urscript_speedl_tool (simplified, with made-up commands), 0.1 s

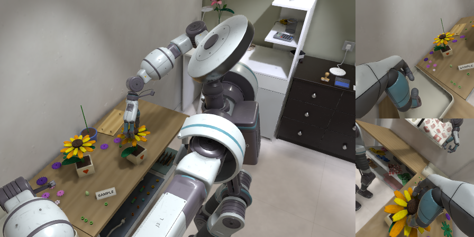R -240 1042 1144, 0 100 1, -29 1 -96, 65, tips 21 15 153, 34 101 155, 8 101 155. L -532 918 586, 0 100 0, 67 0 -74, 14, tips 24 -34 133, 26 -82 135, 9 -54 93. Base. Camera 1271, 0 64 77, 100 0 0

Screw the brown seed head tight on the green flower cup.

right: speedl(in_tool([0.001, -0.004, -0.001, -0.03, -0.01, -1.74]), a=5)
right: rq_move(114)
right: set_thumb([0.000, 0.000, 0.000])
right: set_index([0.000, 0.000, 0.000])
right: set_middle([0.000, 0.000, 0.000])
left: speedl(in_tool([0.000, 0.000, 0.000, 0.00, 0.00, 0.00]), a=5)
left: rq_move(225)
left: set_thumb([0.000, 0.000, 0.000])
left: set_index([0.000, 0.000, 0.000])
left: set_middle([0.000, 0.000, 0.000])
set_base([0.000, 0.000, 0.00])
